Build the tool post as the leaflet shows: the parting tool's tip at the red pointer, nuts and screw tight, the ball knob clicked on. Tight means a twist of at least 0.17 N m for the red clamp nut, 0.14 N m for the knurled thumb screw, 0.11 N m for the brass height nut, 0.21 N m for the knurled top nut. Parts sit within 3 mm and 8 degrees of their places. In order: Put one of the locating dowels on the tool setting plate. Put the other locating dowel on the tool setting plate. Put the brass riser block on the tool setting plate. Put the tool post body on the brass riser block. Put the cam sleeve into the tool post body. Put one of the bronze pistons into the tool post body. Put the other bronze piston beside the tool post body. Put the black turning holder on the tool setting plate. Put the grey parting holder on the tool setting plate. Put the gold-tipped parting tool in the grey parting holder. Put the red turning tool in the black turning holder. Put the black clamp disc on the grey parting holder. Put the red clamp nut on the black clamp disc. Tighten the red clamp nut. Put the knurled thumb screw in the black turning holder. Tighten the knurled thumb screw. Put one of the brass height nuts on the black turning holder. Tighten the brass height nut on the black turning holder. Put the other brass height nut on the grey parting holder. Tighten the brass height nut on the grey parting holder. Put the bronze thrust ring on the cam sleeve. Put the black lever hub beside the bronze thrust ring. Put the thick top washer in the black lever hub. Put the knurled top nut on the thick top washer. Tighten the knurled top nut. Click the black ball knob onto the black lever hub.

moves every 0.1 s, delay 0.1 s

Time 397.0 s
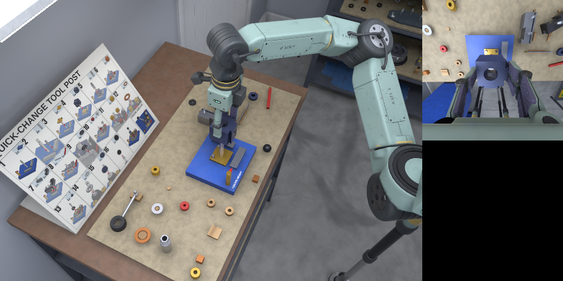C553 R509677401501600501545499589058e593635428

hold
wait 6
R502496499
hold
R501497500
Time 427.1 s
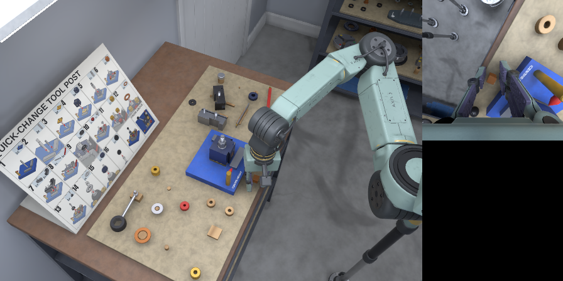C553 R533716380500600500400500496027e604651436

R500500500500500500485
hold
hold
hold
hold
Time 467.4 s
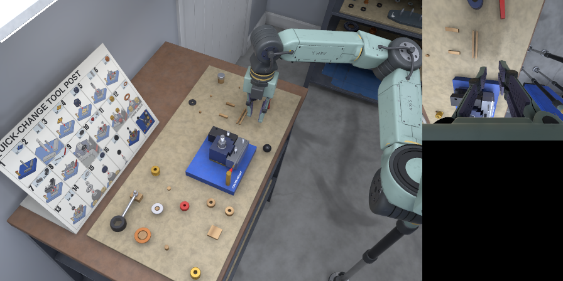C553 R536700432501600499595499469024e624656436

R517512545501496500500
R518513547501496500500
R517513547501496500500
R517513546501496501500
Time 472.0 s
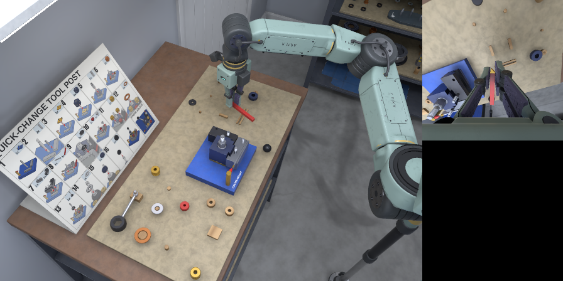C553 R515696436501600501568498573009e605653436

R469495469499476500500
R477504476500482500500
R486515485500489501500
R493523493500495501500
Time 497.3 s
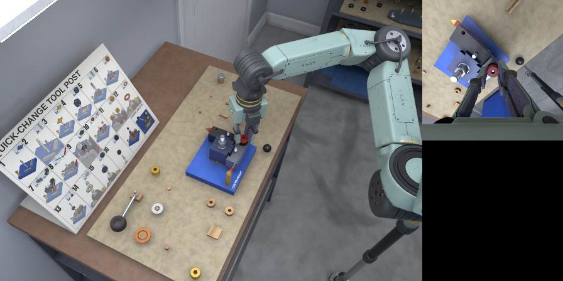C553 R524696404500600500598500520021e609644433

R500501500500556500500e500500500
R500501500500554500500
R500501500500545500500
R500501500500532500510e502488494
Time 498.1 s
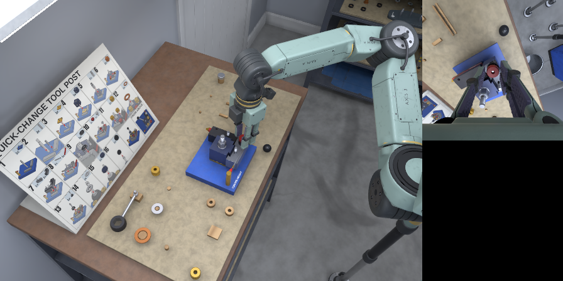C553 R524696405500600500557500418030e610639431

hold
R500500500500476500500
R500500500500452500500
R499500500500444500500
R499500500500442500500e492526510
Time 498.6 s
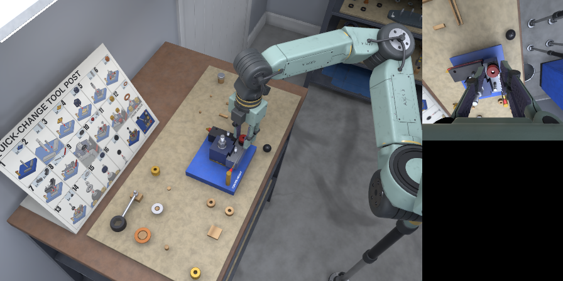C553 R524696405500600500582500443030e609643433

R500500499500442500500
R500500499500443500500
R500500500501443500500e498506502
R500500500500443500500e500500500
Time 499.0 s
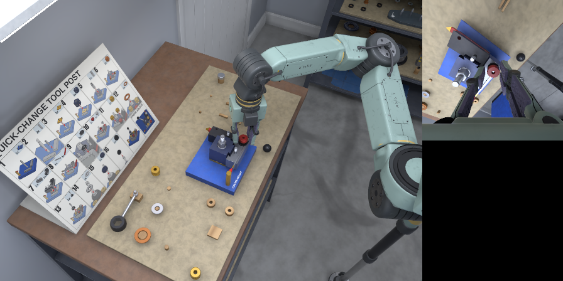C553 R524696404500600500593500538030e606653436

R501500500500443500500e502497499
R500500500500443500500e502496499
R500500500500442500500e501499500
R500500499500442500500e501500500
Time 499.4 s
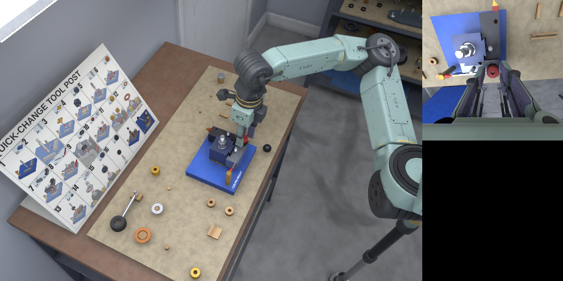C553 R524696404500600500542500591030e606652436

R500500500500443500500e501503501
R501500500500443500500e501500500
R500500500500442500500e500500500
R500500500500442500500e501500500
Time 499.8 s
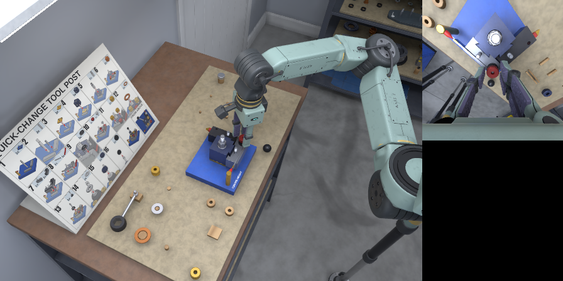C553 R524696404500600500458500591030e607653436

R500500500500444500500e500503501
R501500500500443500500e500500500
R500500500500442500500e500500500
R500500501500444500500e501497499
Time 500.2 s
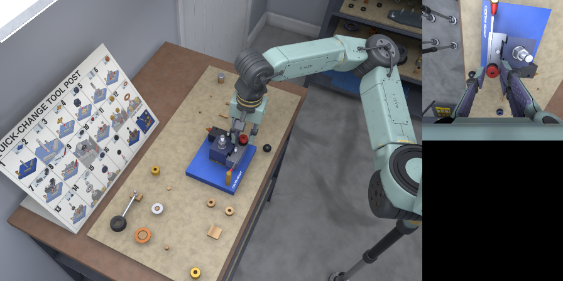C553 R524696404499600500403500525030e607653436

R500500501500442500500e499501500
R500500500500443500500e500497499
R500500500500442500500e497502500
R500499501500443500500e499500500
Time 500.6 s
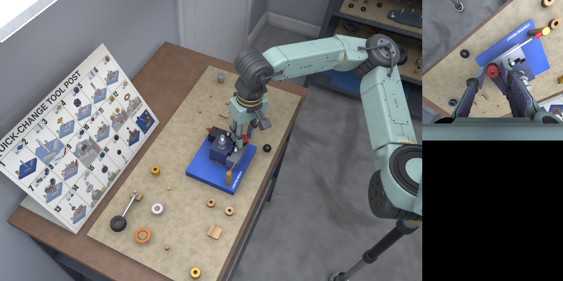C553 R524696404500600499418499442030e607653436

R499500500500443500500e498503501
R500500500500444500500
R500500500500456500500
R500500500500467500484
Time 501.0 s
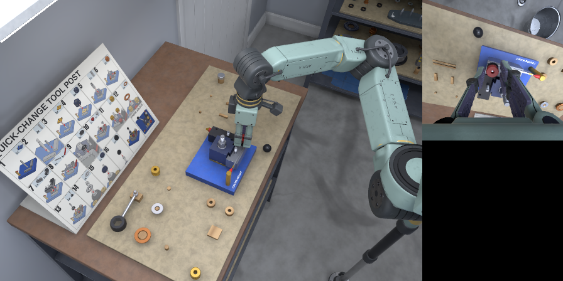C553 R524696405500600499490499400030e606656437

R500500500501483500500
hold
hold
R500500500500500500500
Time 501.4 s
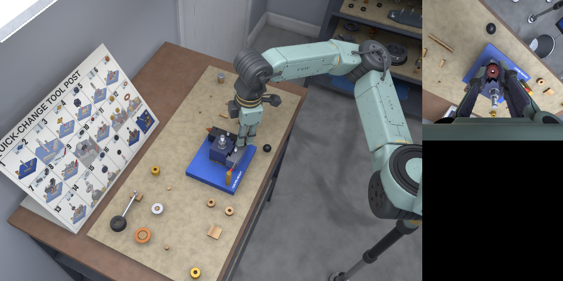C553 R524696405500600500521500402022e604659438

hold
hold
R500500500500500500490
R500500500500504500500
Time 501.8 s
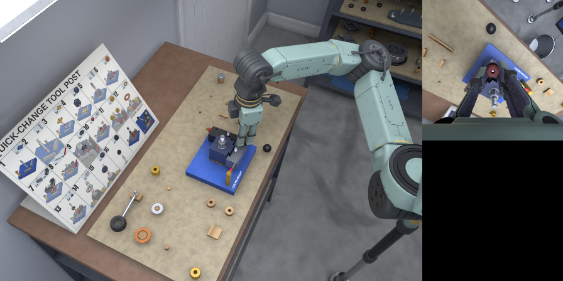C553 R524696405500600500521500402021e604659438

R500500500500524500500
R500500500500546500500e509481496
R500500500500555500500
R500500500500558500500
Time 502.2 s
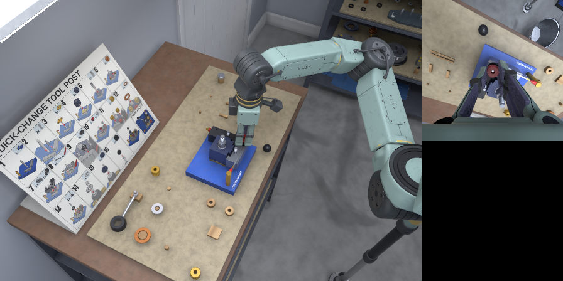C553 R524696405500600500486500401021e606655437

R500500499500557500500
R500500499500558500500
R500500499500557500500e505488496
R500500499500557500500e502495498
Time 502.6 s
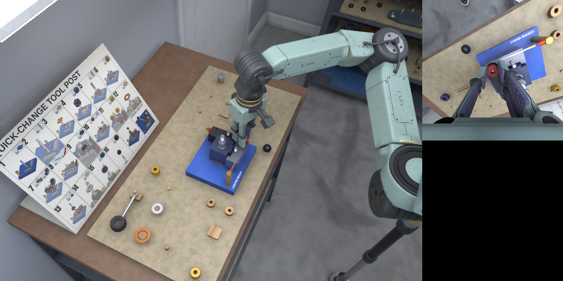C553 R524696405500600500415500448021e609645434

R500500499500557500500e501500500
R500500499500558501500e500503501
R499500499500558501500e501499500
R499500499500558500500e499502501
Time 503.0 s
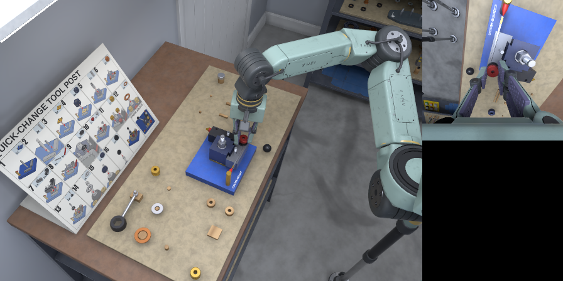C553 R524696405500600500405500531021e609645433

R499500499500557500500e500500500
R499500500500557501500e500501500
R499500500500556501500e499503501
R499500500500557500500e499500500
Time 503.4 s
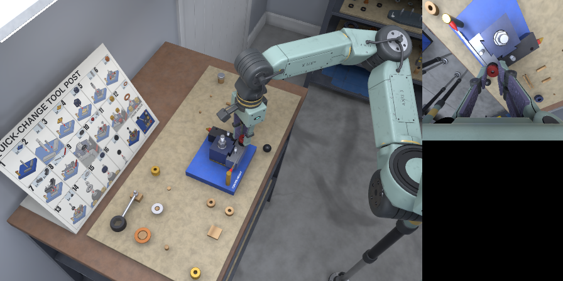C553 R524696404500600500463500593021e609644433

R499500500500557500500e498501500
R499500500500558500500e499498499
R499500500501558500500e499501501
R500500500501558500500e500497499
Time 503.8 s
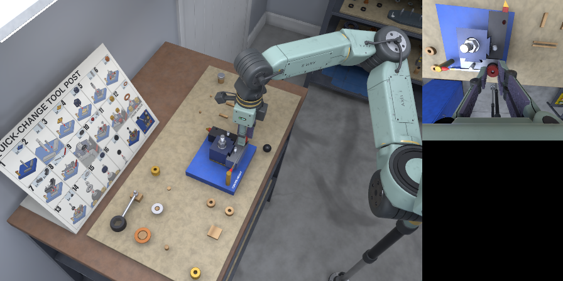C553 R524696404500600500547500589021e609644433

R500500500500558500500e500500500
R500500500500557500500e499499499
R500500500500557500500e500500500
R500500500500557500500e499502501
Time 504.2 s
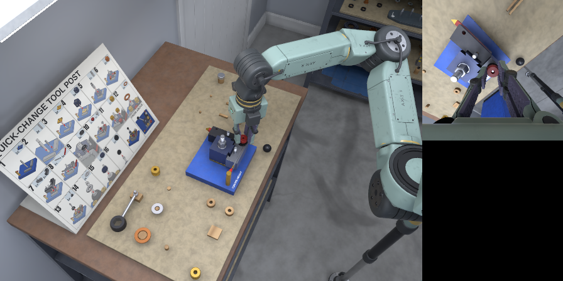C553 R524696404500600500598500521021e609644433

R500500501500557499500e500497499
R500500501500556500500e503488495
R501500500500546500500
R501500500500533500510
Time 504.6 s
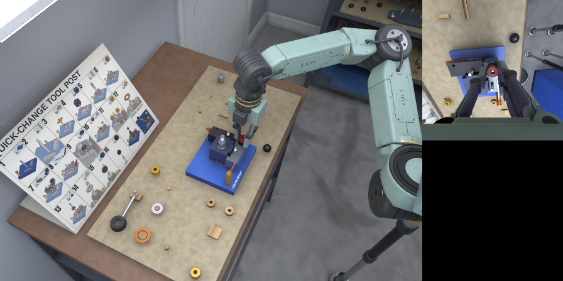C553 R524696404500600500580500440021e609642432

R500500500500517500509
hold
R500500500
R500500500500500500500
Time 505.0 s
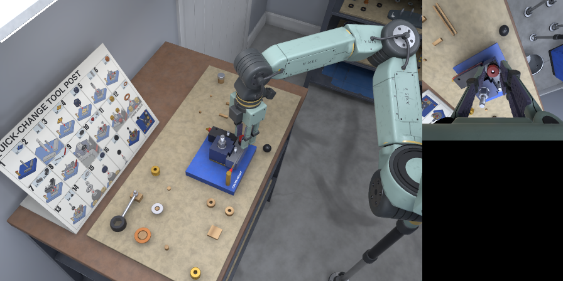C553 R524696404500600500558500418030e610638430

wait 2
R500500500500476500500
R500500500500452500500e494524511
R500500500500444500500
R500500500500442500500
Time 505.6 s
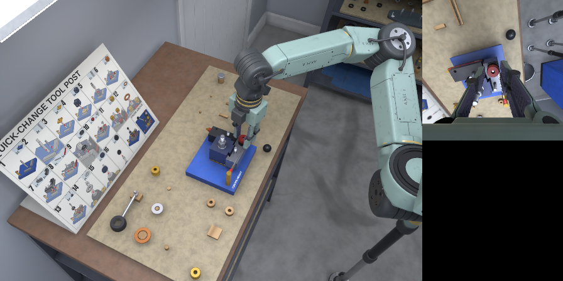C553 R524696404500600500582500443030e609643433

R500500500500441499500
R499501500500443500500
R500501500500443500500e498508502
R500500499500442500500e500501500
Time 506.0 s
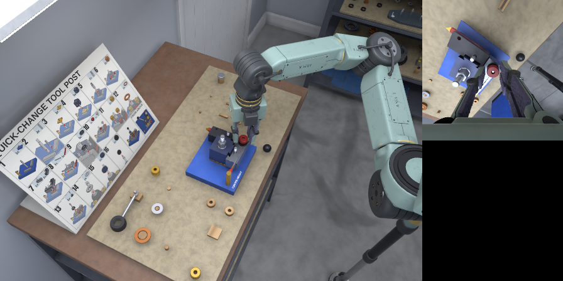C553 R524696405500600500596500526030e606653436

R500499499500443500500e501499500
R500500500500443500500e500502501
R501501500500442500500e501499500
R500500500500442500500e501500500
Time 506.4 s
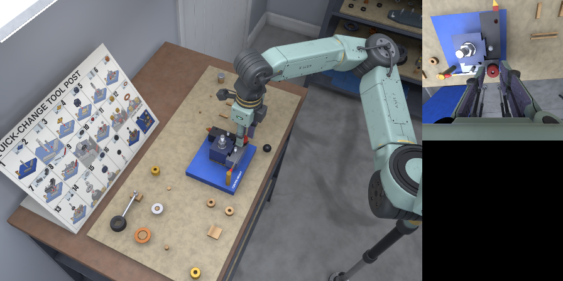C553 R524696404500600500542500591030e606653436

R500500500500442500500e501499500
R500500500500444500500e500503501
R500500500500443500500e501500500
R500500500500443500500e502496499
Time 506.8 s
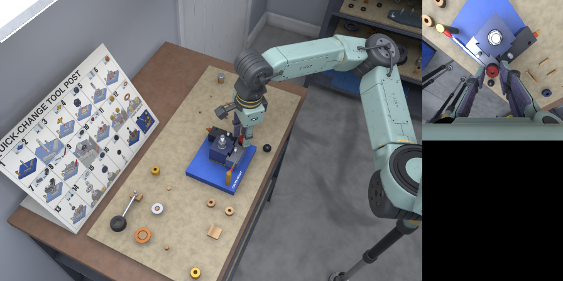C553 R524696404500600500457500590030e606653436

R501500500500443500500e501499500
R501500500500441500500e501500500
R500500500500443500500e500501500
R500500500500443500500e500500500
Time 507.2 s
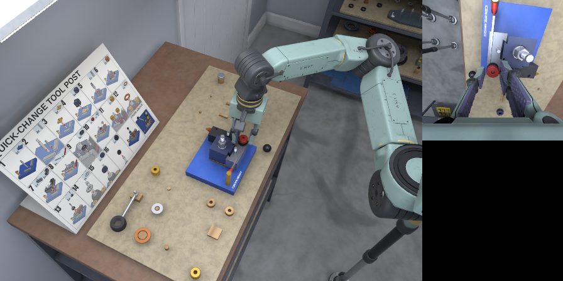C553 R524696404500600500403500525030e607653436

R499500500500442500500e499502501
R500500501500442500500e499501500
R500500501500442500500e499501500
R500500500500442500500e501494498
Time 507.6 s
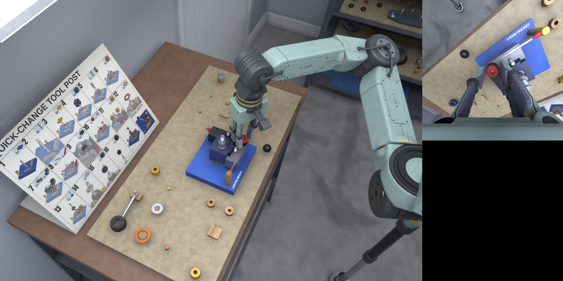C553 R524696405500600500425500434030e607654436

R500500500500443500500e498501500
R500500500500444500500
R499500500500455500500
R499500500500469500484
